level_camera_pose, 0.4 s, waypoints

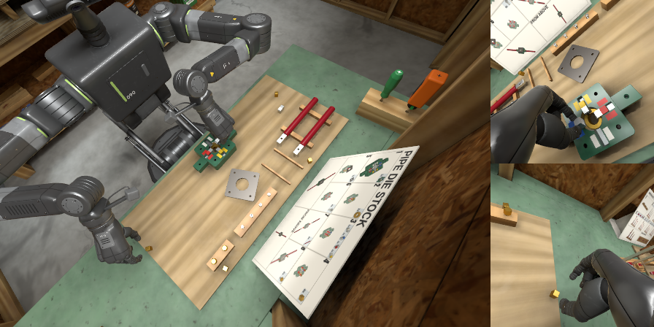R -372 655 46, 0 100 0, 27 0 -96, 22, tips 15 22 125, 15 73 126, 6 44 74, -10 41 66, -22 39 60. L -162 666 394, -19 97 17, -74 -26 62, 0, tips 15 -38 124, 16 -60 126, 7 -45 62, -10 -42 56, -22 -42 51. Base. Camera 742, -9 91 40, 99 10 0
R407664262500600500527500404022t500500500i500500500m500500500r500500500l500500500 L460667348481597517426474562000t500500500i500500500m500500500r500500500l500500500 B500500500

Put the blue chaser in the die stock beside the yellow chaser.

R407664262500600500527500404021 L459667348481597517426474562001t501489496i502510496
